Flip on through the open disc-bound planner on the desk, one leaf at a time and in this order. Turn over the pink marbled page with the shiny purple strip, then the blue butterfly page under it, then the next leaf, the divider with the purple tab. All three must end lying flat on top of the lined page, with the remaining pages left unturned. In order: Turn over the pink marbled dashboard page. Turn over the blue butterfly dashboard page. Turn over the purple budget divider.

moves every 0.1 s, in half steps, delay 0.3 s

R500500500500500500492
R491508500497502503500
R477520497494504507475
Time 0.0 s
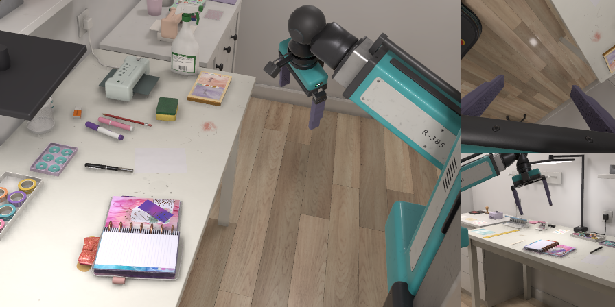C537 R554660515514590541452469582128e565606474

R457536497490506511500
R438550495486506517479
R424562492481508522500
R417570491478510525478
R411574492477512526500
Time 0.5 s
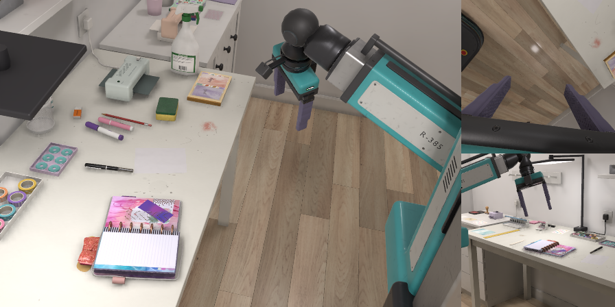C537 R548666514510593536457471585092e562608476

R410574490476514524479
R410574490474512525500
R410574490474512525478
R412574489473512523500
R412574489472512521500
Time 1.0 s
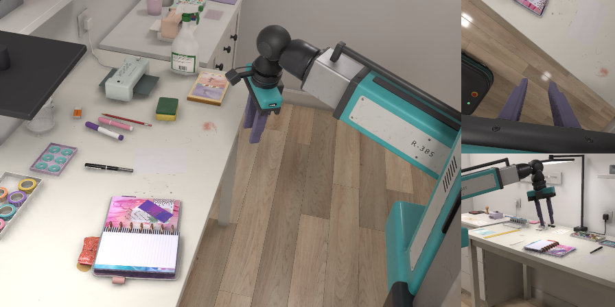C537 R528683512494598519470480593040e552619486

R412574489472512521500
R413572491472512521500
R413572491471512519500
R413574491469512518500
R417570491471512518500
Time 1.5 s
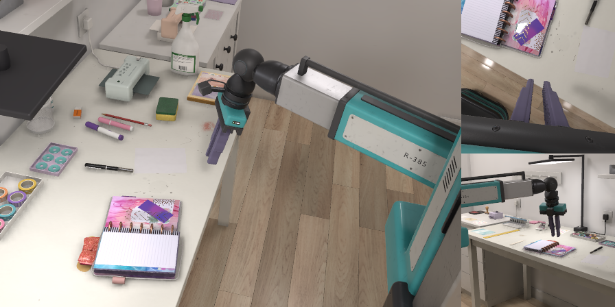C537 R502705509474596494484502599018e542636498

R426564491474510516500
R439554492477508512500
R450544496481506511500
R464532498486506508500
R475520498491504504500
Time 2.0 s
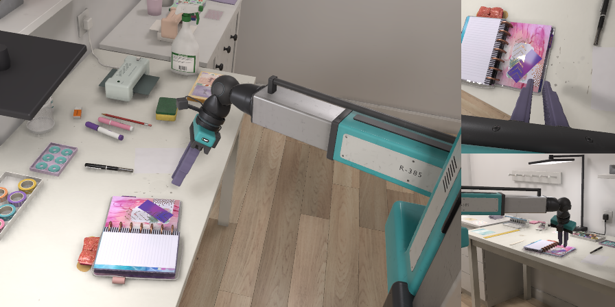C537 R481723507459588474492525597018e530657510

R488512497495502502500
hold
R500500500
hold
hold
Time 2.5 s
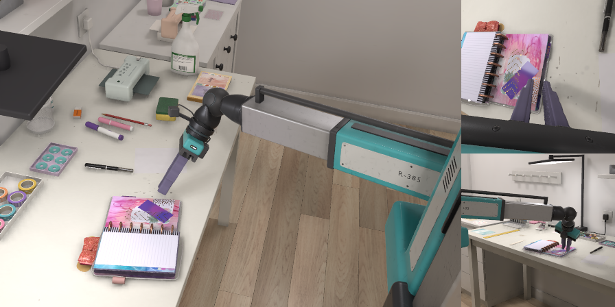C537 R473730506454583467495534594018e525668515

R492502497500502500500
R480506494500506500500
R477514493500508500500
R486522493500506500500
R495520494500504500500
R498512495
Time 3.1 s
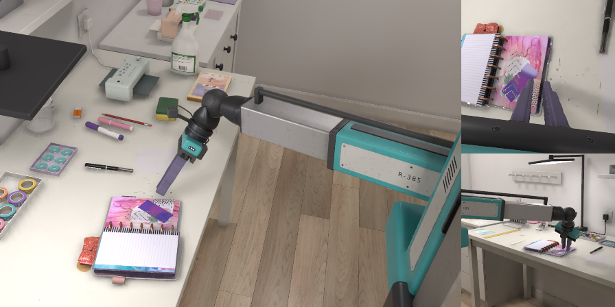C537 R472730506453582468496534594018e524669514

R499504494
R500500491
R500496491
R500492496
R501484497
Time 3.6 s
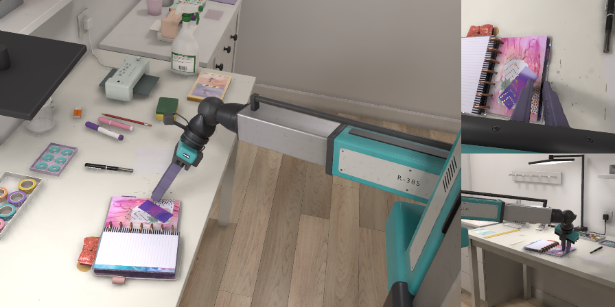C537 R469734504452583470499534594018e523672511

R501474497
R500464496
R501454493
R501450488
R501452482
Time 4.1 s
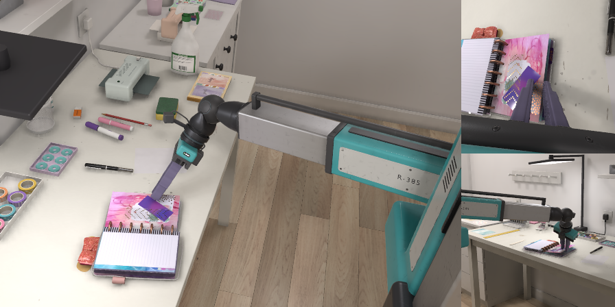C537 R470731502452583470499534594018e523669510

R500466485
hold
R499498498
hold
hold
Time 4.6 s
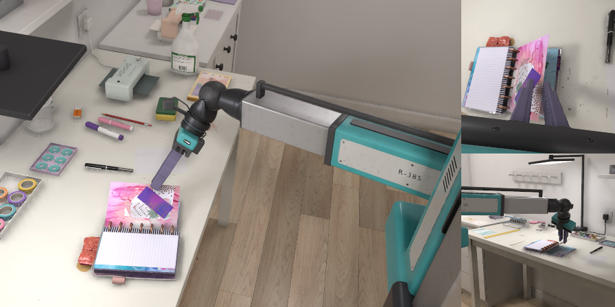C537 R470720499452583470499534594018e524659507

R501482487509500500500
R501458467524500500500
R502442445536500502500
R502446431539500500500
R501458423539500500500
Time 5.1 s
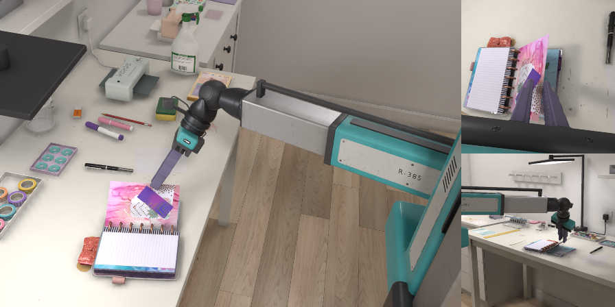C537 R470719499452583470499534594018e524658505

R500472421539500500500
R501484423539500500500
R500494428539500500500
R499506428537496505500
R500520426535488509500
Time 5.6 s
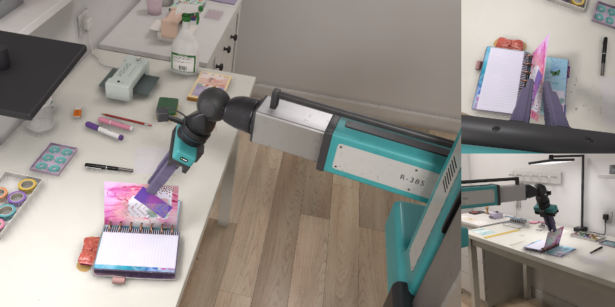C537 R470706480452588502499498600018e526644470

R502538422527480512500
R502552420517476514500
R502566427505476515500
R502574440497480517500
R501568458492486512500
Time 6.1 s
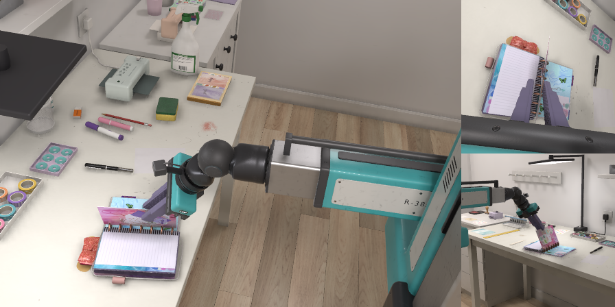C537 R470709461446580526493466594018e532652439

R501556473491494509500
R502536479488498503500
R502516479487500501500
R501502482489500500500
hold
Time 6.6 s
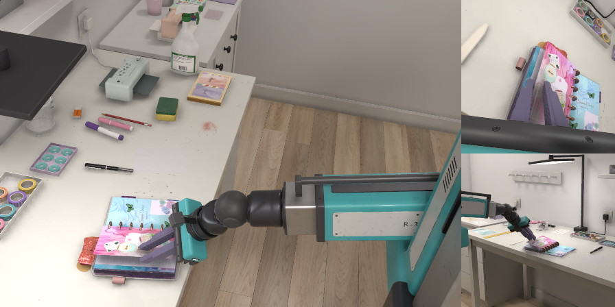C537 R470726446434573517484465592018e540670433

R499498498
hold
R500500500500500500503
R499494513497500497500
R497486537491502495508
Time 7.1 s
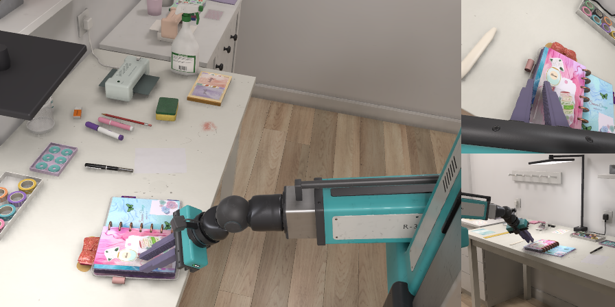C537 R470728443433574512484471594018e541671433

R494482564486504493500
R491484587482506493506
R490488601479508492500
R490492605478508490504
R490498605479508487500
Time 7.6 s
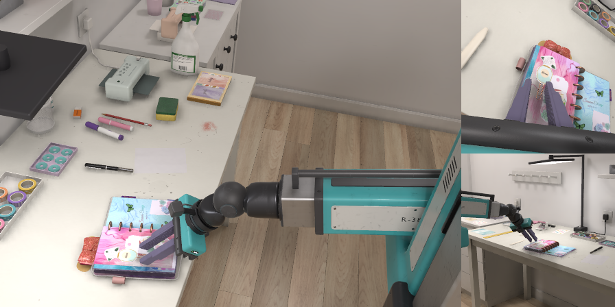C537 R470727448435575509485475596026e539668440

R490504605479508487500
R490508605479508487500
R490512605482510488500
R490520596484510488500
R492524580484508489500
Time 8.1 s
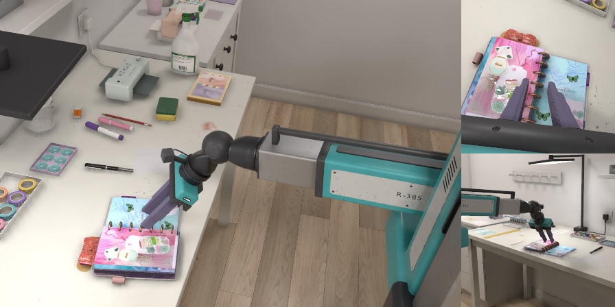C537 R467725477443582497491498600036e529664471

R494526560488506492500
R497524538493504494500
R498516521497502497500
hold
hold
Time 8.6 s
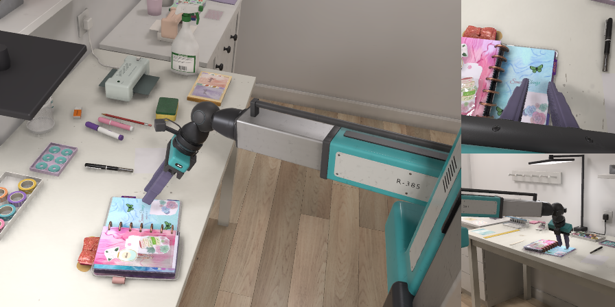C537 R465729499450586488498513599036e521666497

hold
R500502500
R499510498
R498518495
R499516492
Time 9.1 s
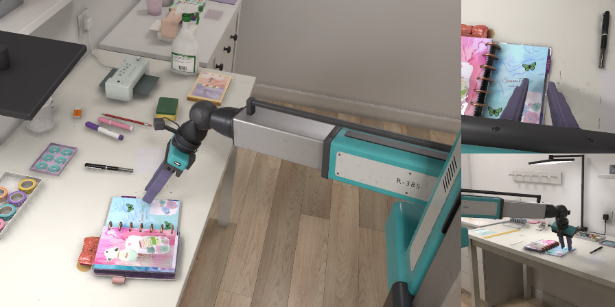C537 R465732503452587486499516599036e519668500

R499508494
R501502493
R501500493
R499496494
R498490496
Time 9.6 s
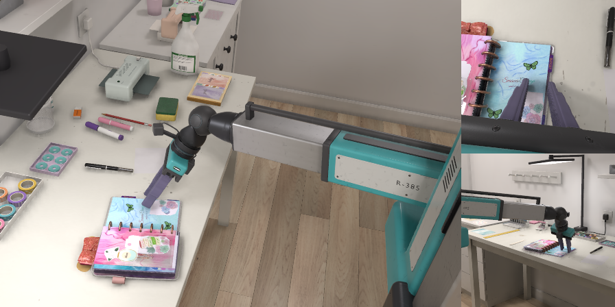C537 R464735501452587486499515599036e519670499

R501482497497500499500
R501476497495500498500
R501464497489500500500
R499454494485500500500
R500444489480500500500
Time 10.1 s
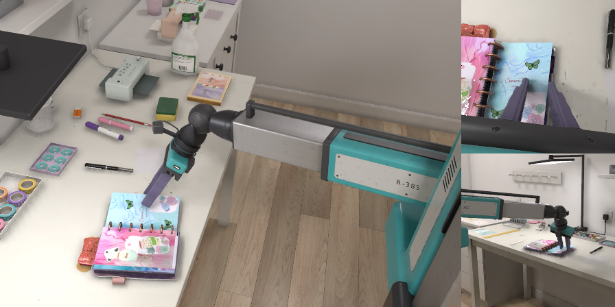C537 R464733500452587485499516599036e519669498

R500442485480500500500
R499446478485500500500
R500458476489500500500
R501476482
R501492493
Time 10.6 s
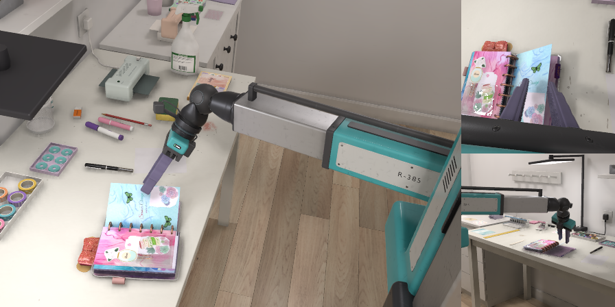C537 R464719497452584473500530595036e519660503

hold
hold
R500476470511500500500
R500454436524500500500
R503452409535500500500
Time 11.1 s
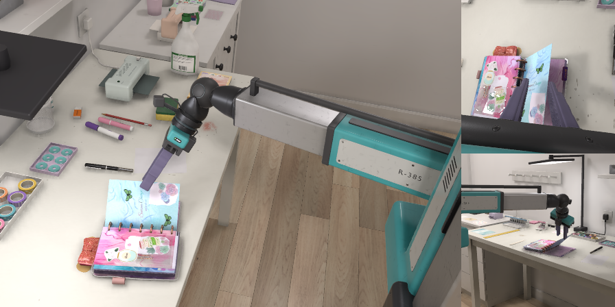C537 R464715494452583470500534594036e519655502

R502470403538500501500
R501500399538500503500
R500526397539498504500
R502546401539496509500
R500556412537492514500
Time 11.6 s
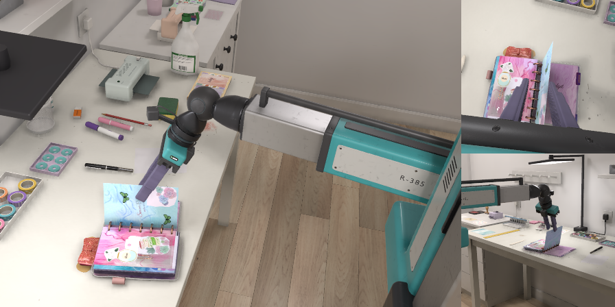C537 R464707475452587492500509600036e521646476

R500564428528484518500
R502562445517480519500
R502550464509486516500
R502534475505494511500
R501518478500498504500
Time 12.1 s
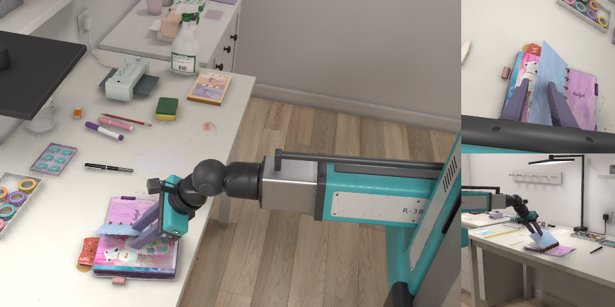C537 R464719454444581514494479598036e528659440

R501508478
R500502485
R499500494498500501500
R500500500
hold
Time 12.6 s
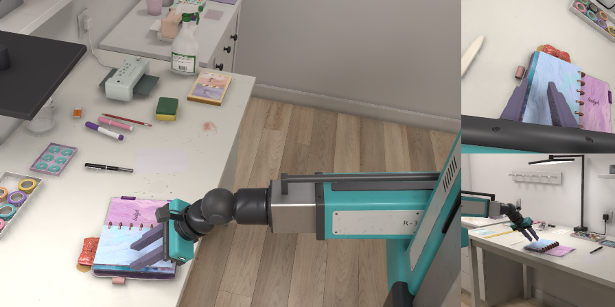C537 R465727445436576514490474596036e534669434

R500498504
R495492522495500498500
R490484546489502496500
R482484574484504494500
R479486595479504492500
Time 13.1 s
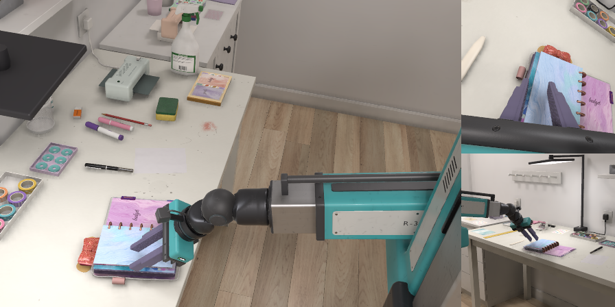C537 R464727446436576513490475596036e534669434

R475492605478504490500
R475498605478504490500
R475502605479504492500
R477506605479506492500
R477514605480506489500
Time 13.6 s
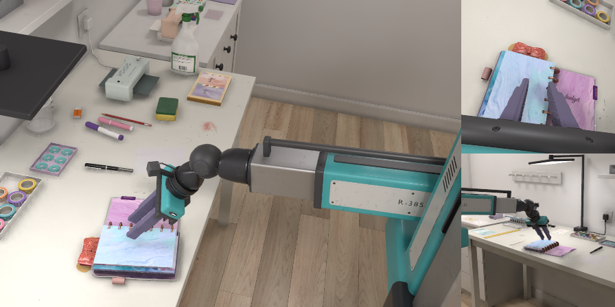C537 R459724468442581502492492599036e525664456

R478518602480506489500
R479522590483504490500
R484526573485504491500
R490526551490504493500
R494522531494502496500
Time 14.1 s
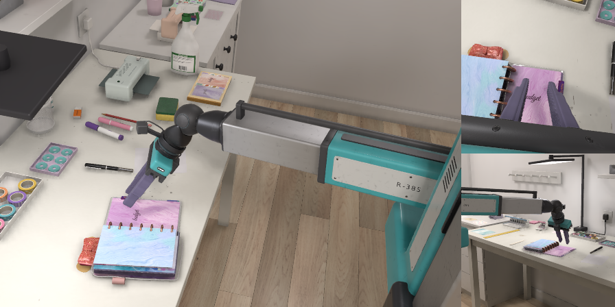C537 R453727495449585488497512599036e512664489

R498512514
hold
R500500500
hold
R499502498
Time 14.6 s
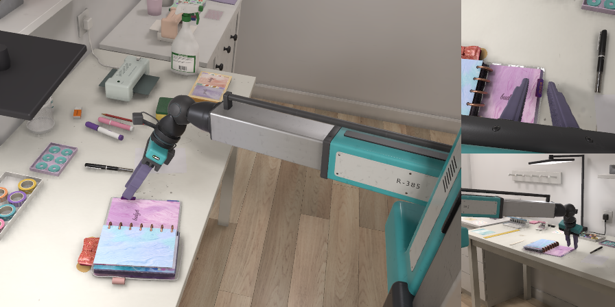C537 R451732505452586483499519598036e506668505

R494510496
R490518493
R492516493
R499508492
R501502493
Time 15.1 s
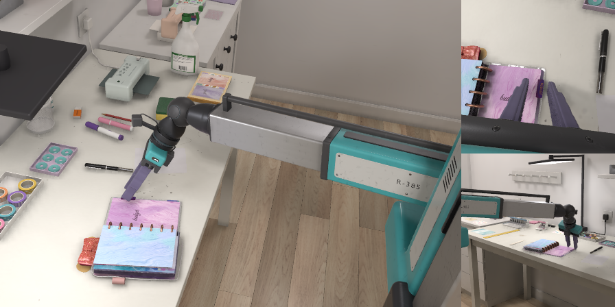C537 R450734504452586483499519598036e506669504

R501500493
R500496496
R501490497
R501482497497502499500
R501472497495502498500
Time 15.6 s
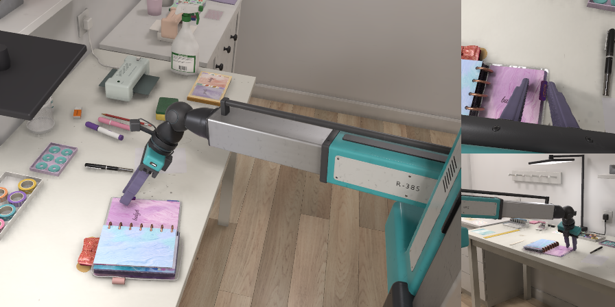C537 R450735502452586483499519598036e505671503

R498460496489500500500
R500450496485498500500
R500444491480500500500
R499438483480500500500
R499442474485500500500
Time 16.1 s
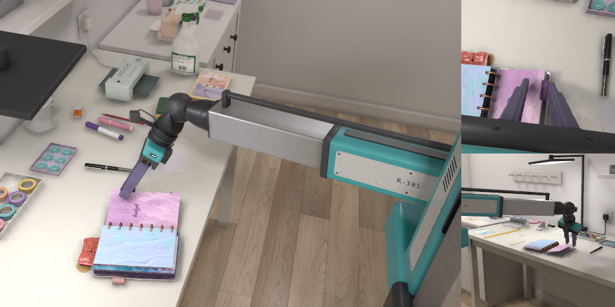C537 R450729502452585480500523597036e505666504

R501452473489500500500
R501472482
R501492493497500499500
R499500498
hold
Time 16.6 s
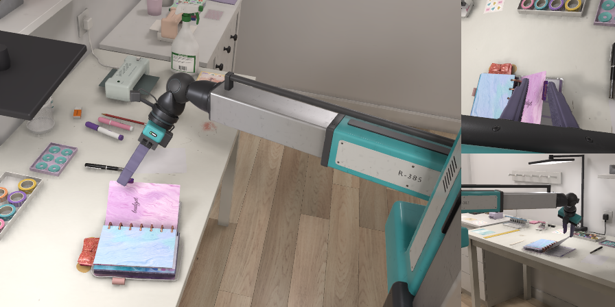C537 R450714496452581468500537593036e505656507

R500496496503500501500
R501474467516500502500
R500454432531500501500
R501452405539500500500
R503468394539500500500
